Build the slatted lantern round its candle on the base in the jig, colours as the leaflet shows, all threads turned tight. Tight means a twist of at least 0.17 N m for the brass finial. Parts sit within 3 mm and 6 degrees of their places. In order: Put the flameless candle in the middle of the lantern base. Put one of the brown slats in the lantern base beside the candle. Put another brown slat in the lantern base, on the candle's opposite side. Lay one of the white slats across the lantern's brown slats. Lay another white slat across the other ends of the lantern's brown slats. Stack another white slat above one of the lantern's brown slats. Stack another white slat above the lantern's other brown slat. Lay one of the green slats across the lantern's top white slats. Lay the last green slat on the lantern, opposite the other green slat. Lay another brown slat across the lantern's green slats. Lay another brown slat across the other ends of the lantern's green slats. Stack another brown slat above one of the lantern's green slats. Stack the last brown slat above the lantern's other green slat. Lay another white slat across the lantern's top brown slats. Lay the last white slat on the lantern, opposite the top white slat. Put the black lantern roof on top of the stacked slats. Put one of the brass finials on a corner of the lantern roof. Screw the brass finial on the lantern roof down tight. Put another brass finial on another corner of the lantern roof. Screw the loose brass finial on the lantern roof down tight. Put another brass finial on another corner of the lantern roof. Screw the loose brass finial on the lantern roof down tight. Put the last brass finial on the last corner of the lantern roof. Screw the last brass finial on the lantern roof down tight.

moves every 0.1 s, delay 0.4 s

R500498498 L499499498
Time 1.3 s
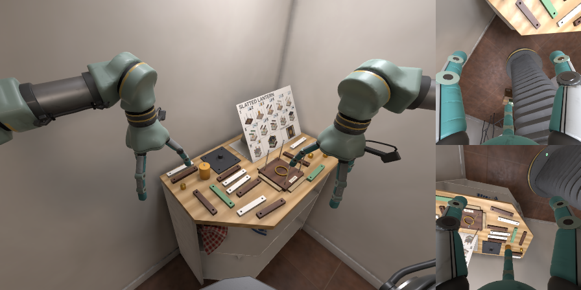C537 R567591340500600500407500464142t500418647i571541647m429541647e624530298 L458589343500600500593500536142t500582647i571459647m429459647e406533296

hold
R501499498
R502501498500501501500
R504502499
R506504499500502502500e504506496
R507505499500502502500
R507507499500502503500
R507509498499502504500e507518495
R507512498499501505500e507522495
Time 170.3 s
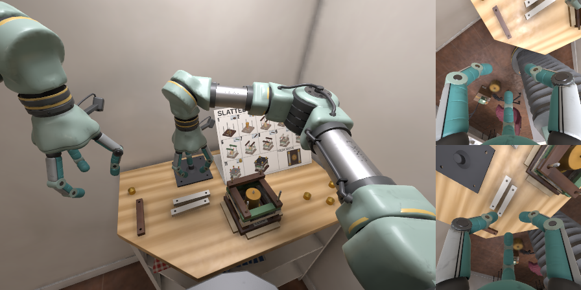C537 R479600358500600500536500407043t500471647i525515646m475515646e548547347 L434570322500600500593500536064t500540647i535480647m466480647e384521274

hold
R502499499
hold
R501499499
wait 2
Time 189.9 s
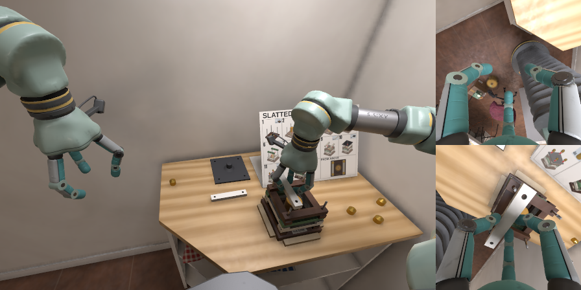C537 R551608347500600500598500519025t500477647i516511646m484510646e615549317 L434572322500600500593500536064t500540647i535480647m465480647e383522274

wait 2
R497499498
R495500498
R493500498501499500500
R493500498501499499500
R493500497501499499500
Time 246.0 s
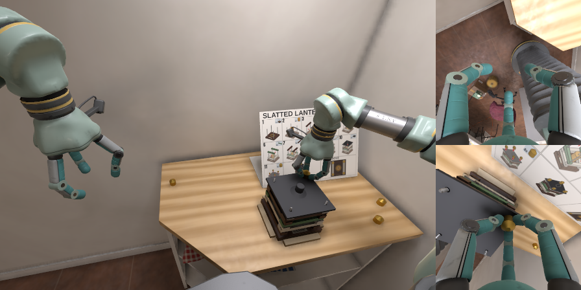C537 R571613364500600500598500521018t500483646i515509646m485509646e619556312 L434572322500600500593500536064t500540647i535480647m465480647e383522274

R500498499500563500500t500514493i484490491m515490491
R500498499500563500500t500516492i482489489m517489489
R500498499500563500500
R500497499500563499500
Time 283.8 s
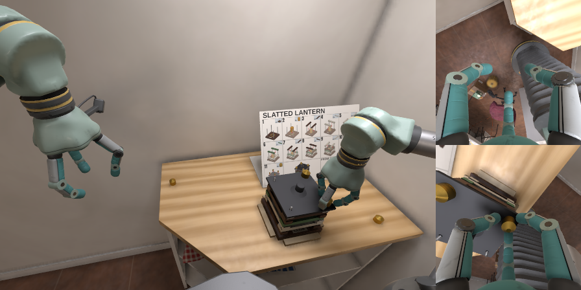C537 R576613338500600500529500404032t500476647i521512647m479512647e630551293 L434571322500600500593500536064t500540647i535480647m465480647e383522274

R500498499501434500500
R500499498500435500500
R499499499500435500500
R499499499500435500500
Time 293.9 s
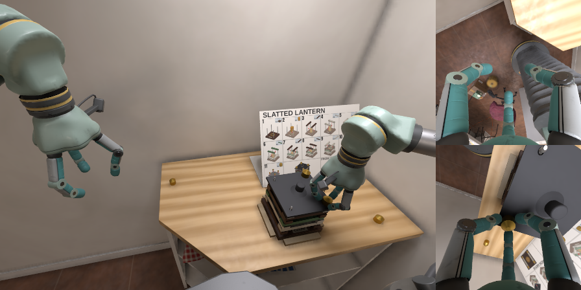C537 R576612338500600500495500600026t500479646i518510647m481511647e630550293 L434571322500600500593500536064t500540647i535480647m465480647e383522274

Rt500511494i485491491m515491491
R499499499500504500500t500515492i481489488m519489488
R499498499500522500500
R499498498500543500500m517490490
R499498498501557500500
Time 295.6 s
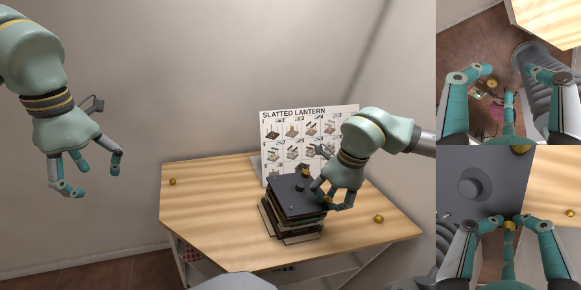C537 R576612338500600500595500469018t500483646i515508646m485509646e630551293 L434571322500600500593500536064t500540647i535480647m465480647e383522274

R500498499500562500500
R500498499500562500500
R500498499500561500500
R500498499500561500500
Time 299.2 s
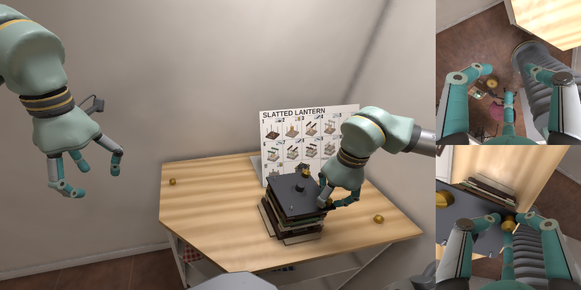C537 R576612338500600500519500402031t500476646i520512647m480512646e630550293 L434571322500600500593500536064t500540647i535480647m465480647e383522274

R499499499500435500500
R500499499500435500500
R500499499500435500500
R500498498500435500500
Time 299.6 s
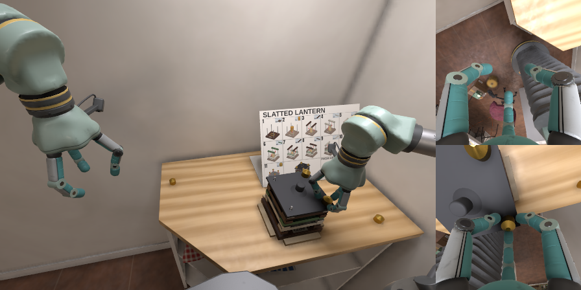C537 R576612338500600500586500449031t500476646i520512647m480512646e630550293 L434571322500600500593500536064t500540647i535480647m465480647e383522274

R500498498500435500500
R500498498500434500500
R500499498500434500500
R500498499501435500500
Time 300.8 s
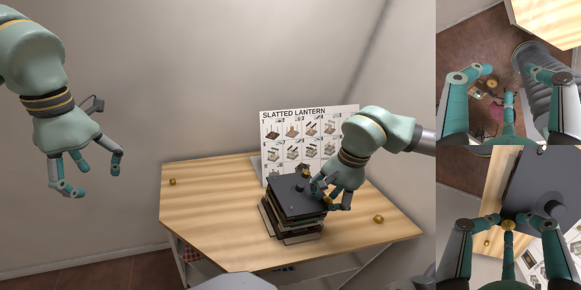C537 R576612338500600500496500600031t500476646i520512647m480512646e630550293 L434571322500600500593500536064t500540647i535480647m465480647e383522274

R500499498t500507500i496498500m506496500
Rt500510500m508495500
Rt500504500i496497500m503498500
Rt500498500i496497500m499500500
Ri496497500m499500500
Rt500507498i494497497m507495497
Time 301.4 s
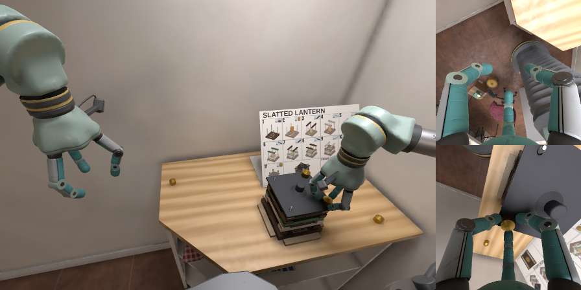C537 R576612338500600500496500600027t500479646i519511647m482511646e630550293 L434571322500600500593500536064t500540647i535480647m465480647e383522274

Rt500512496i490494494m512493494
Rt500510497i492496495m510495496
R500498498500512500500t500509497i490495495m511494495
R500498499500533500500t500510496i488493494m513493494
R499498499500551500500t500511495i487492492m513491493
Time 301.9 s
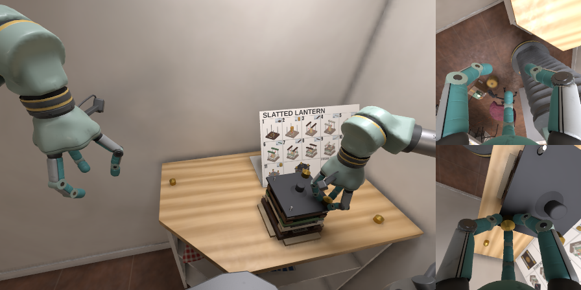C537 R576612338500600500496500600022t500480646i516509647m483509646e630550293 L434571322500600500593500536064t500540647i535480647m465480647e383522274

R499498499501559500500
R499498499501561500500i486493493
R500498499501562500500i487494493m513492493
R500498499500562500500t500512494i485493492m515491492
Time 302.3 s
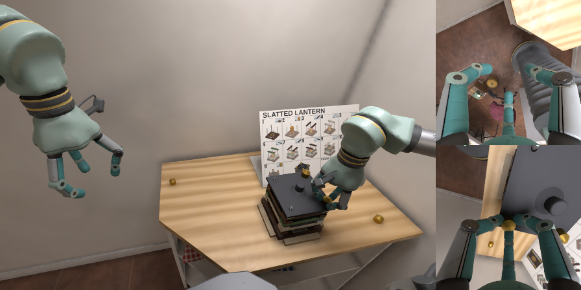C537 R576612338500600500505500600020t500482647i516509646m485510646e630550293 L434571322500600500593500536064t500540647i535480647m465480647e383522274

R500498499500562500500t500514493i483491490m517490490
R500498499500562500500t500515492i482490489m518489489
R500498499501562500500t500515493
R500498499501562500500
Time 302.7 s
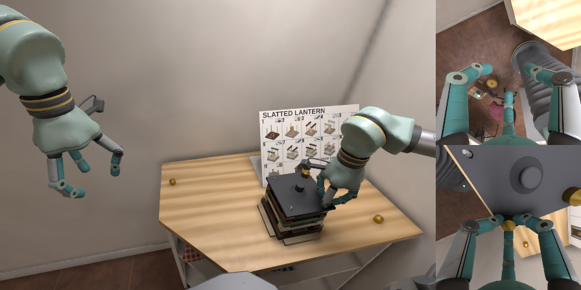C537 R576612338500600500571500570019t500482646i515508646m485509646e630550293 L434571322500600500593500536064t500540647i535480647m465480647e383522274

R500498499501561500500
R500498499500561500500
R500498499500562500500
R500498499500562500500
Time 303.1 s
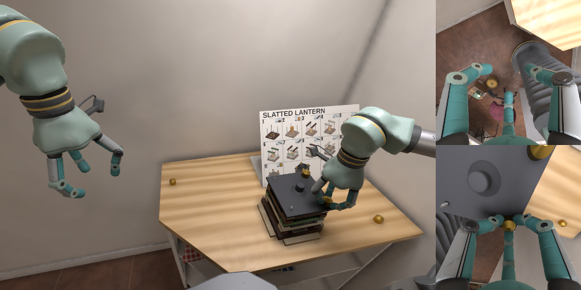C537 R576613338500600500599500489019t500483646i515509646m485509646e630550293 L434571322500600500593500536064t500540647i535480647m465480647e383522274

R500498499500562499500
R500498499500562499500
R500498498500562500500
R500498498500556500500
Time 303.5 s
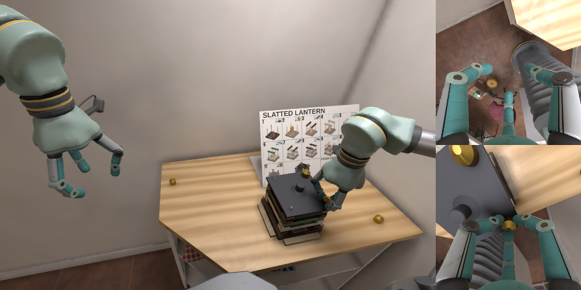C537 R576613338500600500570500428018t500483646i515509646m485509646e631550293 L434571322500600500593500536064t500540647i535480647m465480647e383522274

R500498498500545500500
R500498498500536500500t500512494i484492492m516490491
R500498498500532500500t500510496i487494494m513492493
R500498498500531500500
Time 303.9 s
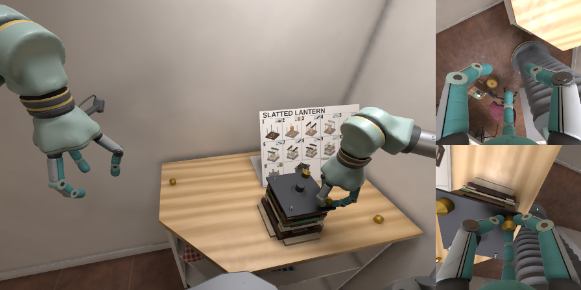C537 R576613338500600500487500401018t500483646i515509646m486510646e630551293 L434571322500600500593500536064t500540647i535480647m465480647e383522274

R500498498500531500500
R500498498500531500500
R499498498500531500500
R499498498500531500500
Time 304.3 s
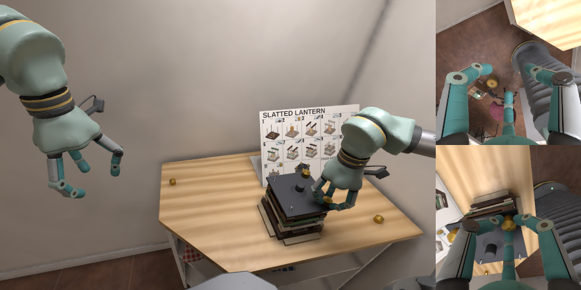C537 R576613338500600500439500420019t500483646i516509646m486510646e631550293 L434571322500600500593500536064t500540647i535480647m465480647e383522274

R499498498500530500500
R499498498500530500500
R499498498500531500500
R499498498500531500500t501512494i483495492m513489492
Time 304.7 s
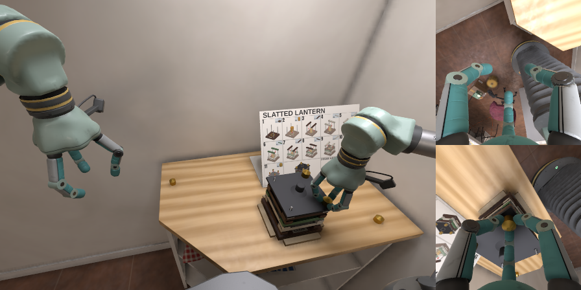C537 R576613338500600501413500450019t500483646i516509646m486511646e631551293 L434571322500600500593500536064t500540647i535480647m465480647e383522274

R499498498500531500500t501514493i481494490m515487490
R499498498500531500500t501515492i479493489m516486489
R499498499500531501500t501515492
R500498499500531501500t501515492i479494489m516485489
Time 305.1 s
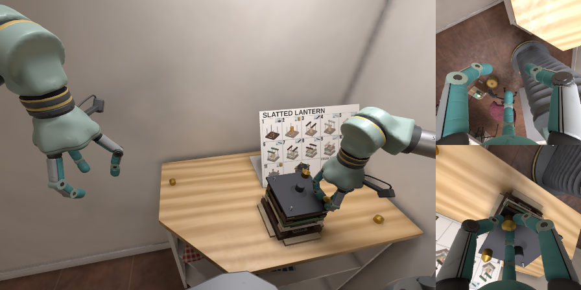C537 R576613338500600500401500487019t500483647i516508646m487511646e630551293 L434571322500600500593500536064t500540647i535480647m465480647e383522274

R500498499500531500500t501515492i479495489
R499497499501531500500t501514493m515484489
R499497499501531500500t501514493i479497490m514483489
R500497499501525500500t501514493
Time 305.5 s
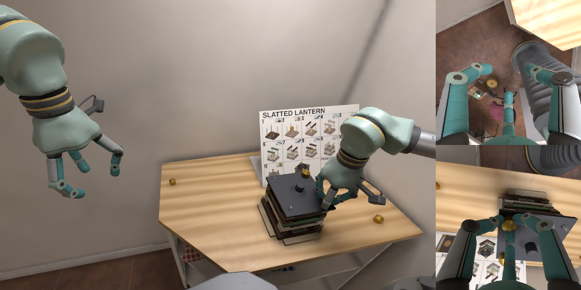C537 R576613338500600500404500527018t500483646i516507646m487512646e630551293 L434571322500600500593500536064t500540647i535480647m465480647e383522274

R500497499500515500500t501515493i478498490m514482489
R500497500t501514493i478499490
Rt501514493m513481489
Rt502515492i478500490
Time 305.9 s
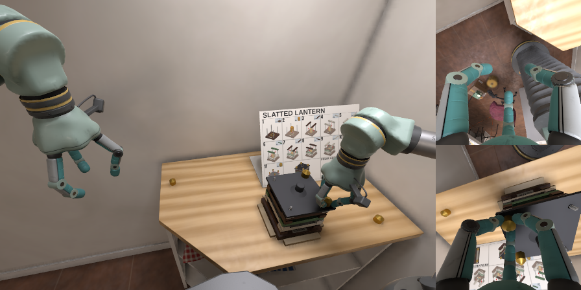C537 R576613338500600500421500562018t500483646i516507646m488512646e630551293 L434571322500600500593500536064t500540647i535480647m465480647e383522274

R500499498500500500500t502515493
Rt502515493i477501490m513480489
Rt502515493
Rt502514493m512479489
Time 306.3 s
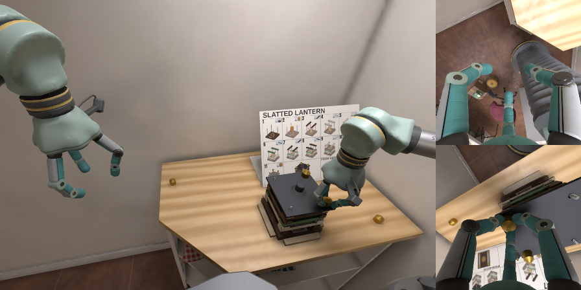C537 R576613338500600500430500571018t500483646i516507646m488512646e630551293 L434571322500600500593500536064t500540647i535480647m465480647e383522274

Rt502514492i478501490
R500498499t501510495i486498494m511489493
Rt500502499i496500499m502497499
R500493499t500499500i501501500m499501500
R500482499501500500500t500498500i502502500m498501500
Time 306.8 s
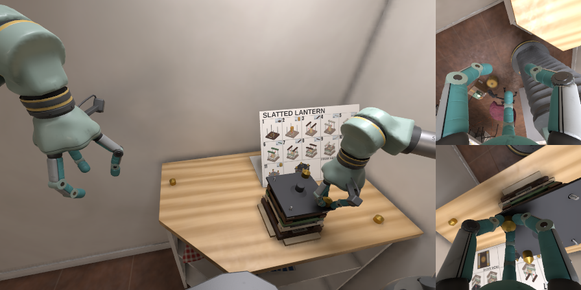C537 R576613338500600500430500571018t500484646i516507646m488512646e630551293 L434571322500600500593500536064t500540647i535480647m465480647e383522274

R503472499501495500500t500497500i502502500m497501500
R512471499500481500500t500495500i503502500m495502500
R523479500500468500500t500493500i505504500m492501500
R531491501500461500500t500494500i504504500m493500500
R535501502500459500500
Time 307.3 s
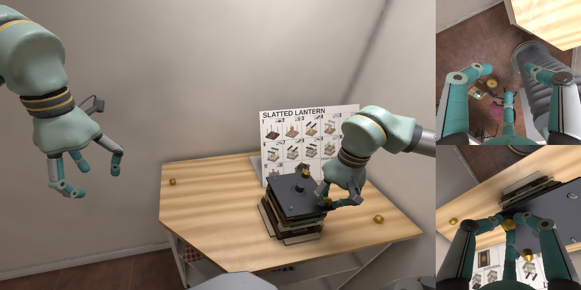C537 R576612338500600500430500571022t500481647i518508647m486514647e630551293 L434571322500600500593500536064t500540647i535480647m465480647e383522274

R535509502500458499500i501502500m497499500
R534513502500458499500
R532516502500458500500
R531517502500458500500
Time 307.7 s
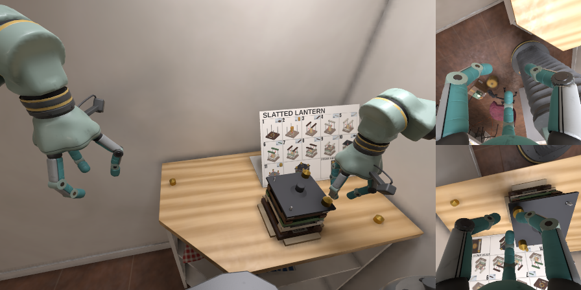C537 R582603338500600500413500550032t500476646i522511646m481514646e632543287 L434571322500600500593500536064t500540647i535480647m465480647e383522274

R531518501501458500500
R530519501501458500500e500499498
R530520501501458499500e501502498
R529521502500458499500
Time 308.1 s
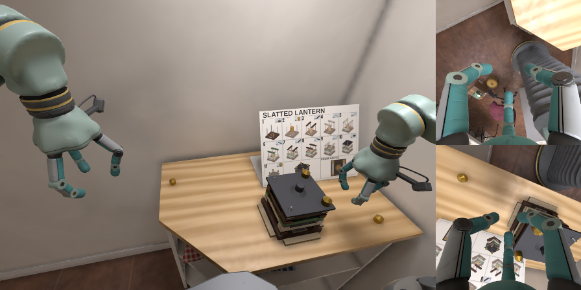C537 R595607340500600500400500499037t500473646i523513646m477513646e633536281 L434571322500600500593500536064t500540647i535480647m465480647e383522274

R529521502500458499500
R529521502500458500500
R528521501500458500500
R529521501501458500500
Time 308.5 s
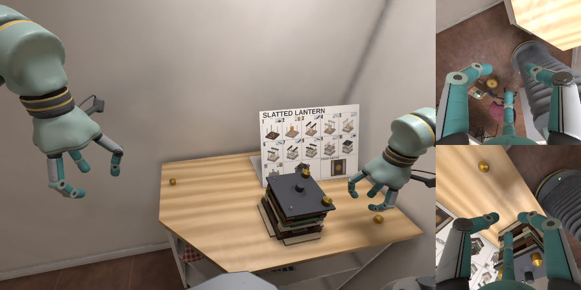C537 R608615341500600500419500442037t500473646i523513646m477513646e633534279 L434571322500600500593500536064t500540647i535480647m465480647e383522274

R529521501501458500500
R528520502501459500500
R525518502500463499500
R521515501500469499500
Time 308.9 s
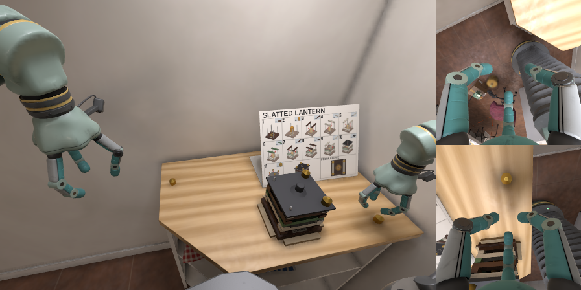C537 R619624342500600500460499408038t500473646i523513646m477513646e633535279 L434571322500600500593500536064t500540647i535480647m465480647e383522274

R516511500500476499500
R511507499501483500500
R505503499
R501500499501496500500
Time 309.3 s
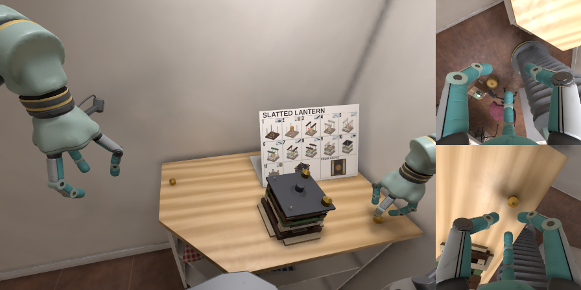C537 R629632343500600500511500401038t500473646i523513646m477513646e633538282 L434571322500600500593500536064t500540647i535480647m465480647e383522274

hold
hold
hold
R500498499
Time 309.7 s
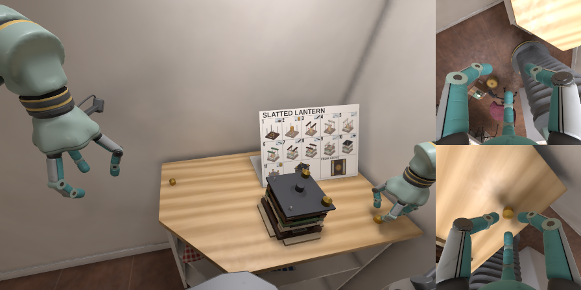C537 R634636344500600500534500406038t500473646i523513646m477513646e633540283 L434571322500600500593500536064t500540647i535480647m465480647e383522274

hold
R500502499
R499507499
R499513499
R500516499
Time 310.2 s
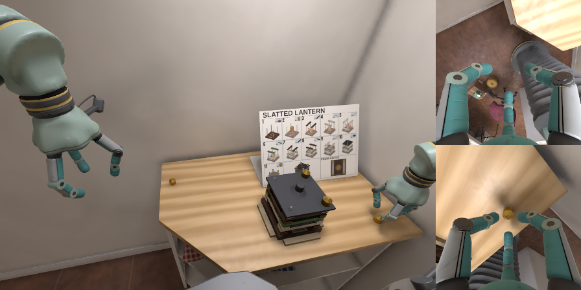C537 R634636344500600500535500406038t500473646i523513646m477513646e633540283 L434571322500600500593500536064t500540647i535480647m465480647e383522274

R500516498
R499514499
R499510498
R500507499
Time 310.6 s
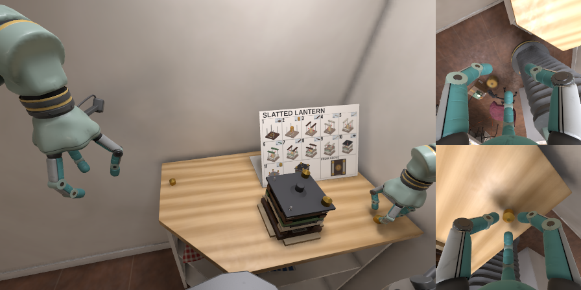C537 R634640344500600500535500406038t500473646i523513646m477513646e633541284 L434571322500600500593500536064t500540647i535480647m465480647e383522274

hold
R499501499
hold
hold
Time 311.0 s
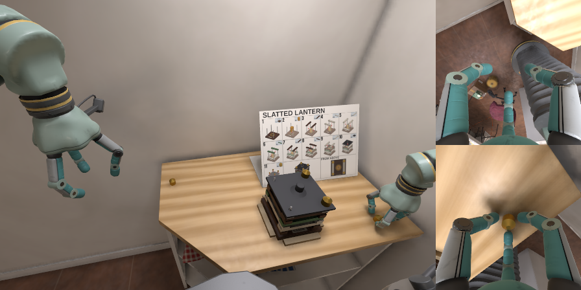C537 R634645344500600500535500406038t500473646i523513646m477513646e632544286 L434571322500600500593500536064t500540647i535480647m465480647e383522274

hold
hold
hold
hold
hold
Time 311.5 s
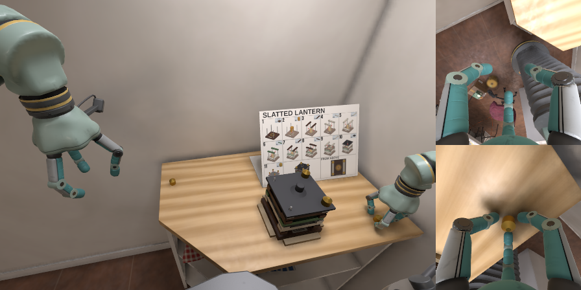C537 R634646344500600500535500406038t500473646i523513646m477513646e632545286 L434571322500600500593500536064t500540647i535480647m465480647e383522274

Rt500505500i495497500m504498500
Rt500512500i490494500m510495500
Rt500511500m510494500
Rt500503499i496498499m504498499
R499498499t500505497i492496496m507496496
Rt500507496i490494494m509495495
R498494499t500507497i491495495m508495496
R496482499
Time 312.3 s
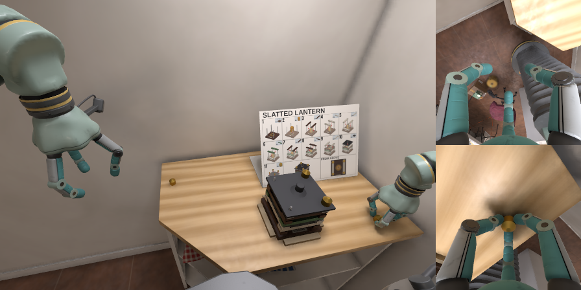C537 R634646344500600500535500406021t500482647i517509647m484510647e632545286 L434571322500600500593500536064t500540647i535480647m465480647e383522274

R488469501i492495496
R469461504e501490493
R452458507
R441459509
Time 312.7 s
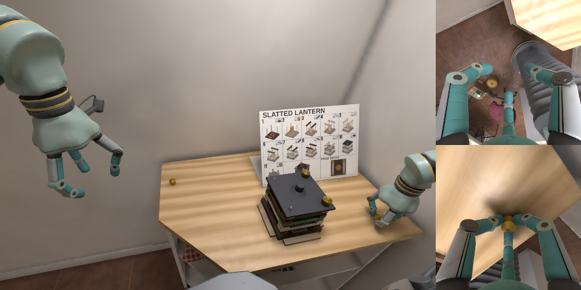C537 R634646344500600500535500406020t500482646i515509646m485509646e632545286 L434571322500600500593500536064t500540647i535480647m465480647e383522274

R441460510499499500500
R443464509499493500500
R449467508500485500500
R456471506500473500500
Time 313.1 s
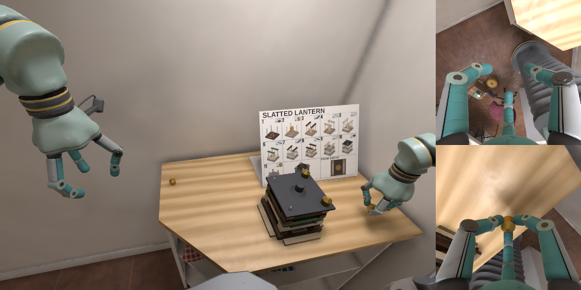C537 R624634346500600501535501406019t500482646i515509646m484509646e633541284 L434571322500600500593500536064t500540647i535480647m465480647e382522274

R462474505500464501500i493494496
R464477505500458501500
R465478505500457500500
R465479505500457500500
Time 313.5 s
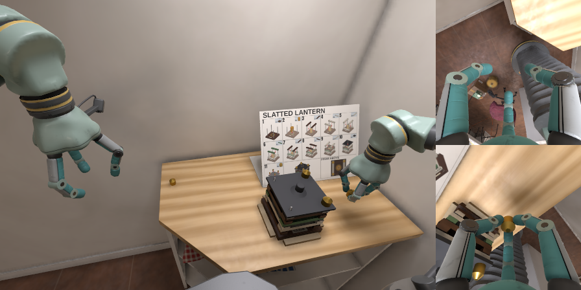C537 R601619350501600500547500412019t500482646i515509646m484509646e632543287 L434571322500600500593500536064t500540647i535480647m465480647e383522274

R465479505500457500500
R464481504500456500500
R462483504500456500500
R461486505499456500500e476510534
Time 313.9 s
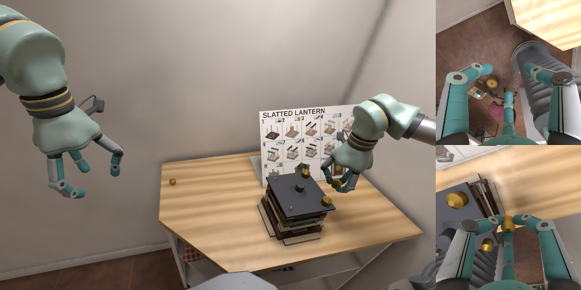C537 R588610353500600500585500447019t500482646i515508646m485509646e630552294 L434571322500600500593500536064t500540647i535480647m465480647e383522274

R460489505499457500500e476501533
R460492505500457500500e476495531
R460496505500457500500
R460498506500457500500
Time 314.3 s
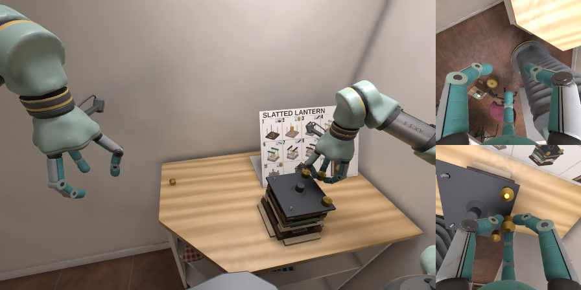C537 R575604355500600501600500500019t500482646i515508646m485509646e623564305 L434571322500600500593500536064t500540647i535480647m465480647e383522274

R461500506500458500500e474495527
R467504505501462501500
R475508503501468501500
R486512500500476500500
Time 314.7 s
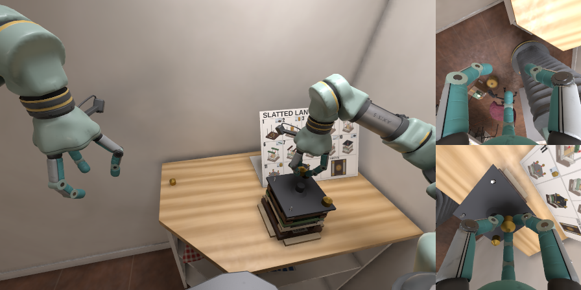C537 R560602357500600500585500553019t500482646i515508646m485509646e615564316 L434571322500600500593500536064t500540647i535480647m465480647e383522274

R494511499500483500500
hold
hold
hold
